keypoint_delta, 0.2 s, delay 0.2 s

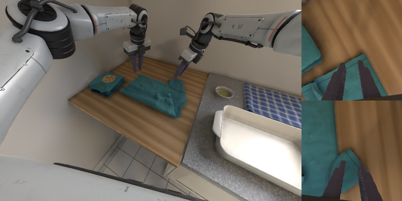R 156 334 492, -23 95 23, 71 0 70, 28. L -81 329 545, -12 98 18, 79 -1 62, 27. Base. Head 12 49. Camera 403, 0 75 66, 100 0 0

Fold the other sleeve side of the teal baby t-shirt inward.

R508522510497497511501497507 L513521510496496512490495521 B500500500
